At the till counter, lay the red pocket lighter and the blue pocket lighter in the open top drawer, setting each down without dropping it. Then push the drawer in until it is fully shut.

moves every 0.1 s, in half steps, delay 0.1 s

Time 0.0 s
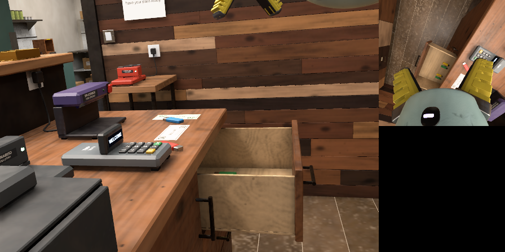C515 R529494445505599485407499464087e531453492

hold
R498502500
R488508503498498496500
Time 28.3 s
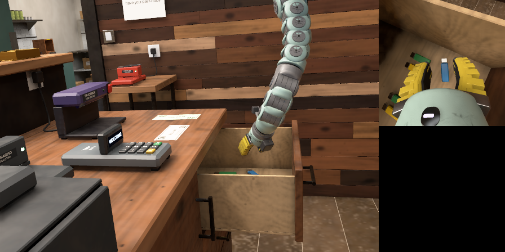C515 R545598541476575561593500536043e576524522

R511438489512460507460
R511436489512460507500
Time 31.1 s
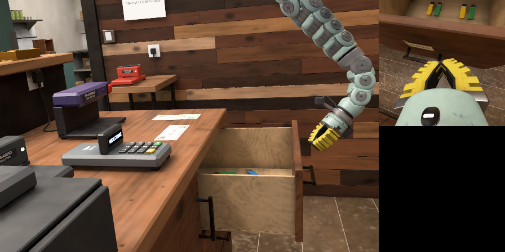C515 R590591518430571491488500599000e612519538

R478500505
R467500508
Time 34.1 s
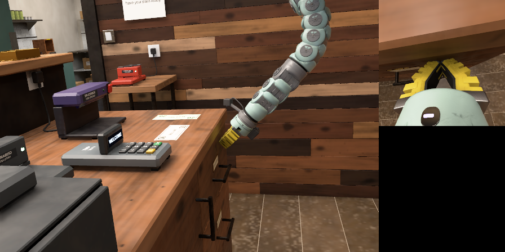C515 R522591537432571517525500597000e585524528

R518492497
R543488488
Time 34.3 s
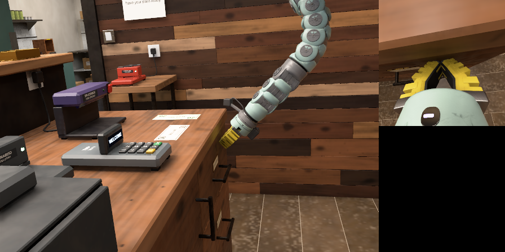C515 R522591537432571517525500597000e586524528

R565488482500500500540
R571486480500500500540
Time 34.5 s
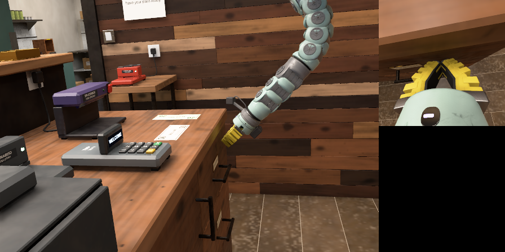C515 R526589537432571518525500597000e589522528

R571486482500500500540
R559490483500502500540
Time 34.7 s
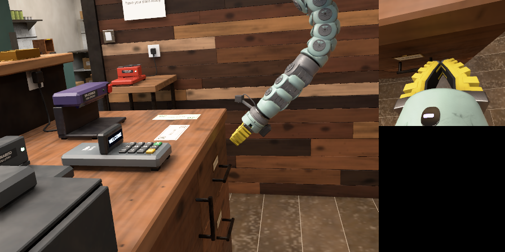C515 R533588535432571518525500597000e596520528

R545494489500500500540
R524496493500500500540
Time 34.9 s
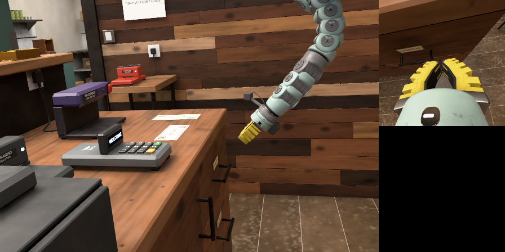C515 R539586533432571518525500597009e601518529

R510498497500500500540
R500500498500500502540
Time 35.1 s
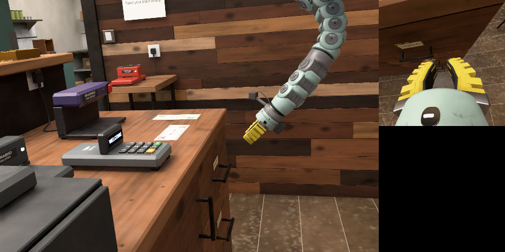C515 R542586533432571518525500597027e603517530

R500502500500500500534
hold
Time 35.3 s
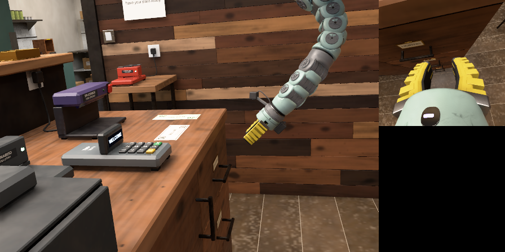C515 R542586532432571518525500597044e603517530

R502500500500500500500
hold
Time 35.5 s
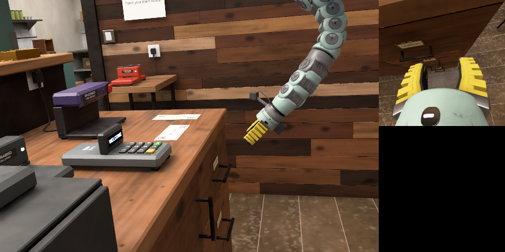C515 R542586532432571518525500597061e603517530

hold
hold
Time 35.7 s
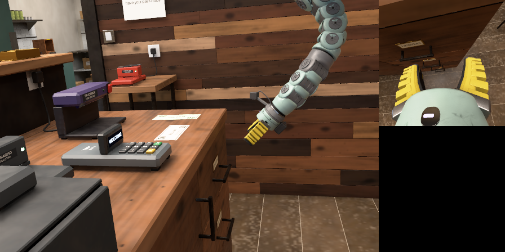C515 R543586532432571518525500597070e603517531

hold
hold
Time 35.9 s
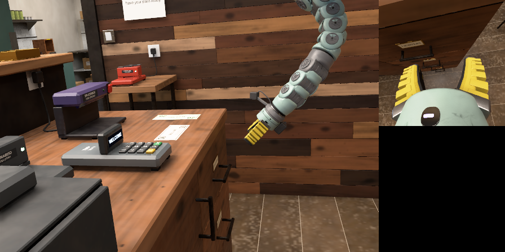C515 R543586532432571518525500597071e603517531

hold
hold
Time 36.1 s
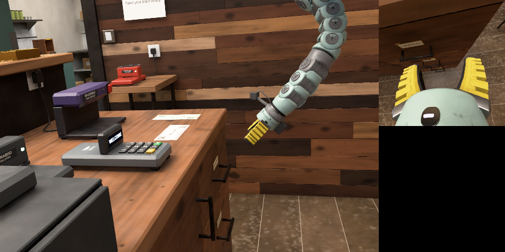C515 R543586532432571518525500597071e603517531

hold
hold
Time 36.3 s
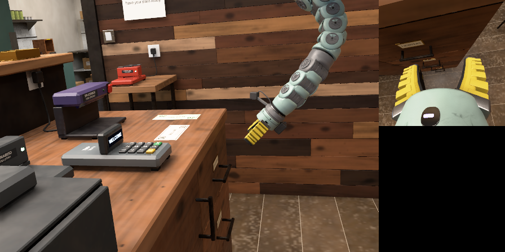C515 R543586532432571518525500597071e603517531

hold
